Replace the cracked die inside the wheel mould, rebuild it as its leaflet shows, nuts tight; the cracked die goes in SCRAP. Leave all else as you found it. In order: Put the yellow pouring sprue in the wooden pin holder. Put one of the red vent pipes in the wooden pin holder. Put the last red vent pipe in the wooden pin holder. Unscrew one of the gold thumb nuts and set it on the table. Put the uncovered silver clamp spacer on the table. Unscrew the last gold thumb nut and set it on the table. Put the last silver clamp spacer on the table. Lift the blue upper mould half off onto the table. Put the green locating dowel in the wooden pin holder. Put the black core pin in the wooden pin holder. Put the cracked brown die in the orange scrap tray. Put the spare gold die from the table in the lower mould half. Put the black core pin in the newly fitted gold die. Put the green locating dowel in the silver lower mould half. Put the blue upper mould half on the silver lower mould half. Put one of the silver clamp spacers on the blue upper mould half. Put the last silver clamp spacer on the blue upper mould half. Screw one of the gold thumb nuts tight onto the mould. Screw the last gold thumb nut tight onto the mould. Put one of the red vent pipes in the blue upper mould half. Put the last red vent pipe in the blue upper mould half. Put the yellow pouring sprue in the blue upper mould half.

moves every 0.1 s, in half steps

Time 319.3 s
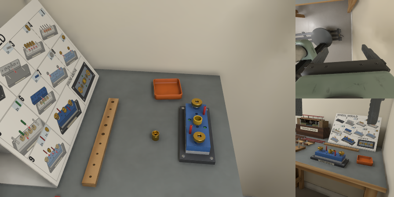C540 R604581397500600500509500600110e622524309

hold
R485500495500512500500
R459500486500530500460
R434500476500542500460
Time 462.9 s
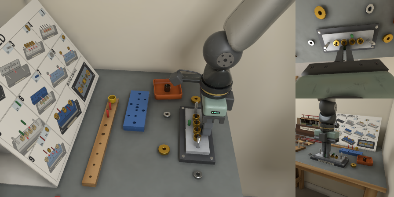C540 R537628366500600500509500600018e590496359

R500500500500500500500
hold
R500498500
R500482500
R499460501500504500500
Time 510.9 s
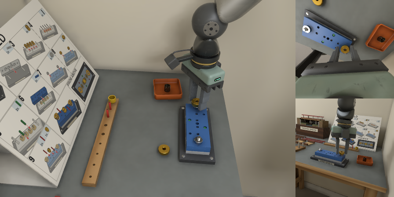C540 R533621386500600500444500583034e599501374

R500500500500386500500e525522539
R500500500500386500500
R501500501500386500500
R500502500500388500500
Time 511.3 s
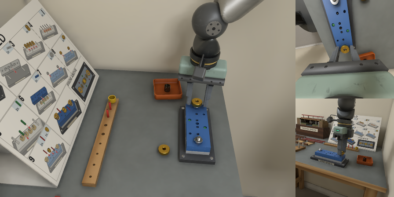C540 R533621386500600500400500510034e604506382

R500502500500388500500e524532538
R500500500500386500500
R500500500500386500500
R499500499500386500500
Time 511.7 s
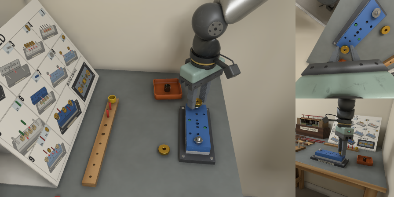C540 R533621386500600500429500430034e609513390

R501500499500402500466e517532530
R500500500500484500500
R500502500499572501500
R500502500500612500500
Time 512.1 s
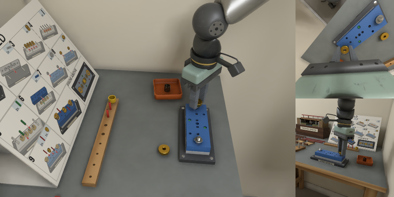C540 R533621385500600500424500435026e610515391

R500502500500620500500
R500502500500618500500e480472467
R501502501500616500500
R501502501500618500500
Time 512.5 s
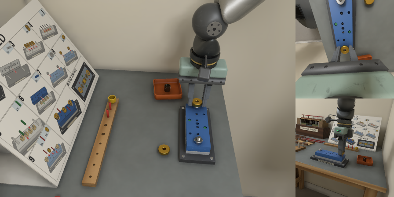C540 R533621385500600500402500520026e605508383

R501502501500618500500
R501502501500618500500e477478467
R501502501500618500500
R503502500500616500500
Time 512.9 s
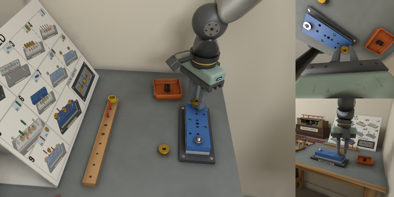C540 R533621386499600500455500589026e600502375

R503502500499616499500
R503502500499616499500
R503500500499618499500
R504500499499618499500e479490468
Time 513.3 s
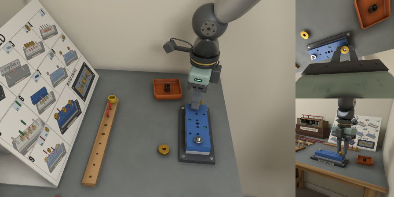C540 R533621386499600500542500591026e594498367

R504500499499612499500
R504500499499596499500
R503500497499578499500
R503500497499570499500
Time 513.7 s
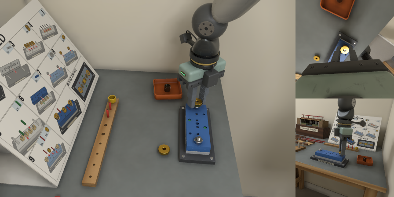C540 R533622386500600500590500543026e590497361

R503500497499568499500
R503500497500568500500
R503500497500568500500e491498487
R501500499499568499500
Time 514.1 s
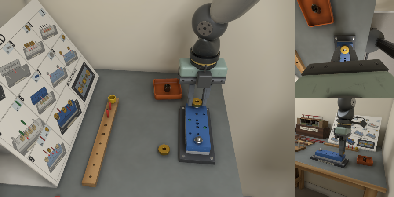C540 R533622386500600501600500492026e587496356

R500500497497568500500
R500500497500568500500
R500500497500568500500
R500500497500566500500
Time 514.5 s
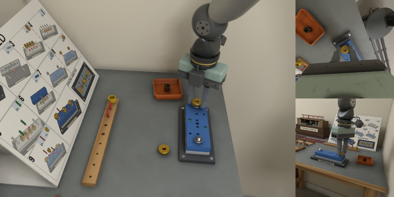C540 R533622386500600500582500443026e584496352

R500500497500566500500
R500500497500568500500
R499500499500566500500
R500500500500542500500
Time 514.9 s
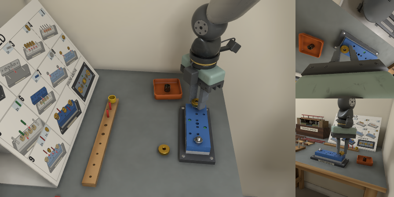C540 R533622386500600500548500412027e581496348

R500500500500516500500
hold
hold
R501500499500516500500
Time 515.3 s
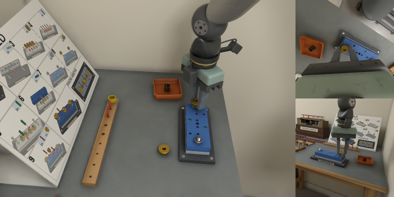C540 R533622386500600500545500411027e581496347

R501500499500532500500
R501500499500536500500
R501500499500534500500
R500500500500522500500
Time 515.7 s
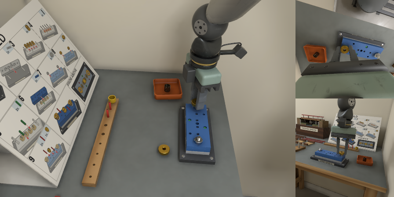C540 R533622386500600500522500402027e579496345

hold
hold
R501500499500516500500e503500503
R501500499500530500500
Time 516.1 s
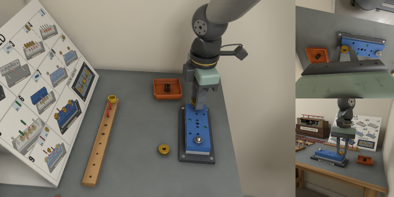C540 R533622386500600500516500401027e579496345

R500500500500536500500
R500500500500536500510
R500500500500524500500
R500498500500510500500
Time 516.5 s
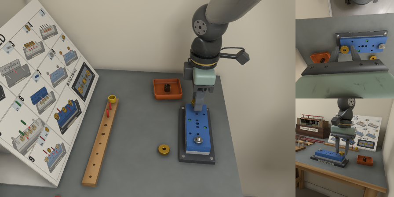C540 R533622386500600500493500400037e578496344

R500484500
R499472499500492500500
R489470485500452500500
R478474471500410500500
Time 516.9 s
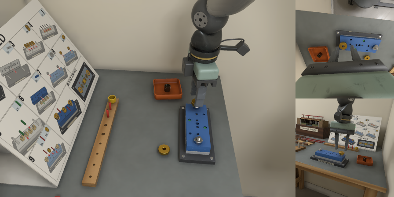C540 R532617384500600500509500400037e581494342

R470480459499390499500
R462490451499386499500
R455500446500388500500
R457504445500388500500e495508513
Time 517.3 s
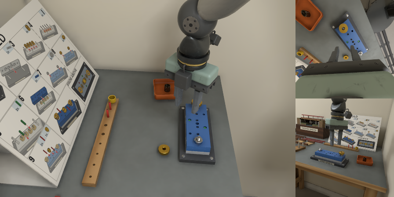C540 R523614372500600500587500450037e582494343

R460510445500388500500
R459518448500388500500
R459526448500386500500
R464532452500386500500
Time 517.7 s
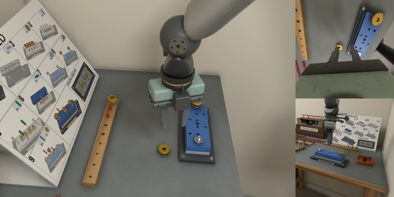C540 R514619361500600501594499535037e579497346

R470540462499388501500
R480544472497388500500e480536540
R489540485500388500500e487534545
R495530494500396500500e494526541
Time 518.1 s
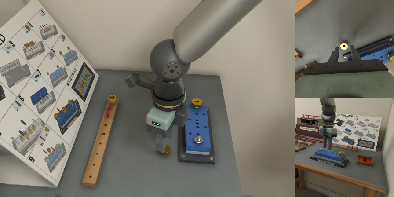C540 R510628355500600500535500594037e574504354

R499516496500436500500e499516525
Re501504507
R500498500500498500500
hold
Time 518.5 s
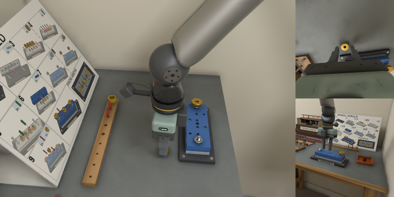C540 R510629355500600500517500599037e574506357

hold
R500508500
R500514500
R500520500
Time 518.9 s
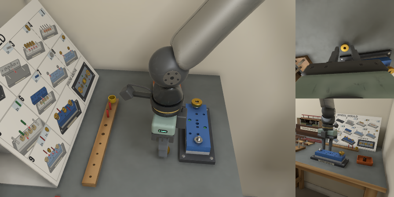C540 R510631355500600500517500599037e573507357

R500522500
R500516500
R500506500
hold
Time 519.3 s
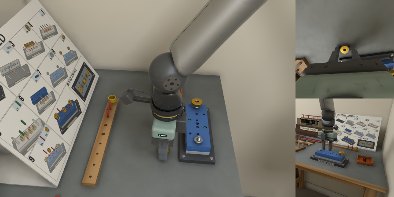C540 R510634355500600500517500599037e572509357

R500500500500500500463
hold
hold
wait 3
R500494500
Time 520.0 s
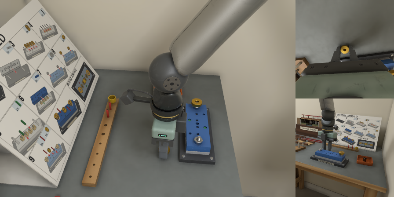C540 R510634355500600500517500599026e572509357

R500486500500492500500
R500476500500450500500
R503470500500406500500
R508464500500390500500
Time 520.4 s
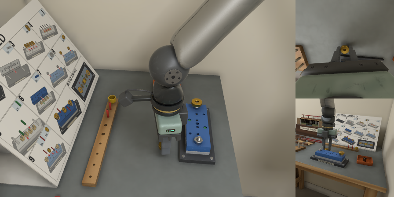C540 R510629355500600500480500598026e575508360

R516460499500386500500e541494541
R524460499500384500500
R531466501500386500500
R537472498500386500500
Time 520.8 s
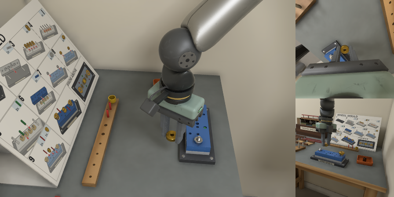C540 R515620355500600500412500547026e585506368

R541476500500384500500
R543484499499384499500e547506541
R543492499499384499500e542514545
R537498501500384500500e538518544
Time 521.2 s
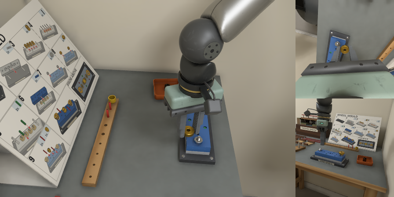C540 R524617355500600500408500461026e595506377

R531504498500386500500e531524542
R523508498500386500500e521532540
R514510501500392500500e514534539
R507506502500434500500
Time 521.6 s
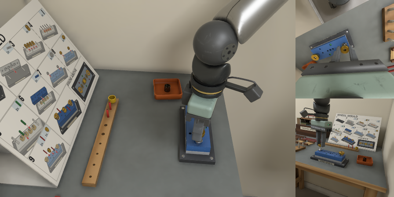C540 R529618355500600500461500408026e601512386

hold
R499500499500498500500
hold
R500500500
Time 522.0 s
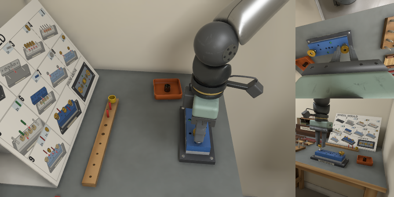C540 R530618355500600500479500402026e601513387

R500500500500500500500
R500502500
R501504499
R503506500
R501510501
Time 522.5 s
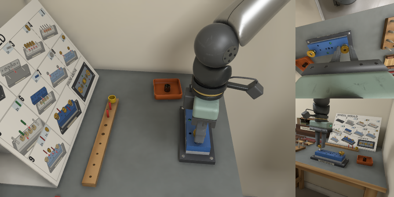C540 R530619355500600500479500402026e601513387

R500510500
R500508500
hold
hold
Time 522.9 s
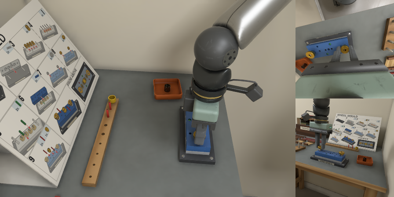C540 R530620355500600500479500402026e600514387

R500502500500548500500
R500502500500596500500
R499502501500612500500e489468464
R499502501500614500500
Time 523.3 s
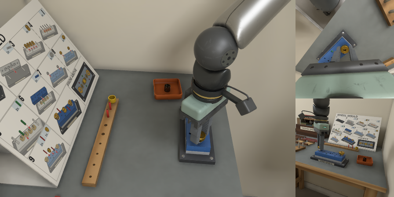C540 R530620355500600500422500437026e598509381

R499502501500614500500
R499502501500616500500
R499502501500616500500e486472458
R499502501500614500500
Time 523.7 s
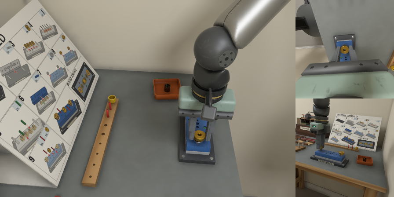C540 R530620355500600500400500509026e595502372

R499502501500614500500
R499502501500614500500
R499502501500614500500e487482460
R499502501500614500500
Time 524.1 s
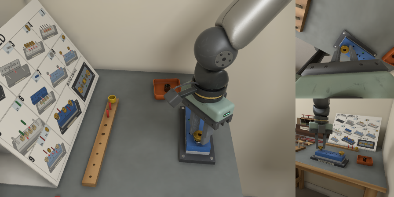C540 R530621355500600500453500588026e592497362

R499502501500614500500
R500502500500614500500
R500502500500614500500
R500502500500614500500e486492467
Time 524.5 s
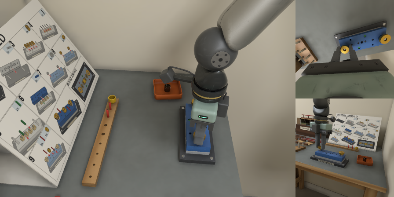C540 R530621355500600500537500593026e589493353

R499502501500614500500
R499502501500614500500
R500502500500614500500
R500502500500614500500
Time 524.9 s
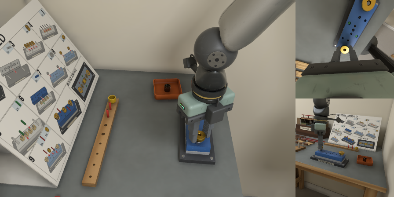C540 R530621355500600500595500531026e586492345

R500502500500614500500
R499502501500614500500e488498473
R499502501500614500500
R499500501500614500500
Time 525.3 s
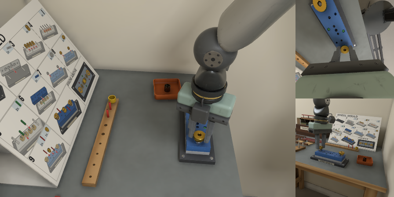C540 R530621355500600500584500446026e584491338

R499500501500614500500
R499502501500596500510
R499502501500514500508
R500502500500428500500e510500526
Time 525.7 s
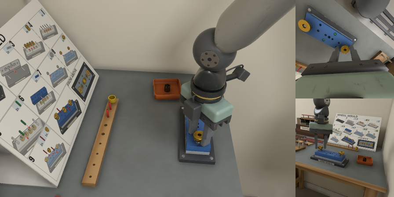C540 R530621355500600500561500421034e581491333

R500500500500390500500
R500498500500384500500
R500500500500384500500
R500500500500382500500
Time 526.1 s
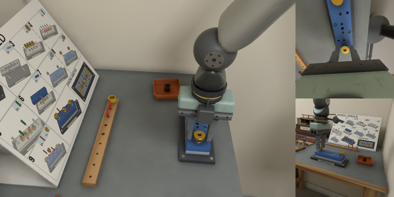C540 R530621355500600500600500497034e584491340

R500500500500382500500e514504542
R500500500500384500500
R500500500500384500500
R500502497500384500500
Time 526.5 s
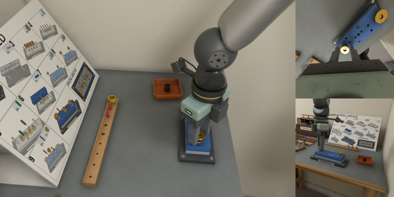C540 R530621355500600500564500577034e587492348

R501502499500384500500
R501500501499384499500
R500500500500384500500e515514546
R500500500500384500500
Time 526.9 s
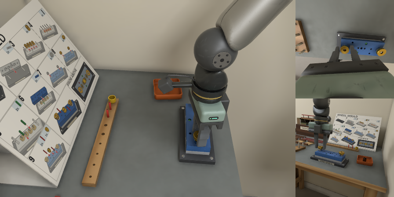C540 R530621355500600500491500600034e590495357

R500500500500384500500
R500500500500384500500
R500500500500384500500e515522546
R500500500500384500500
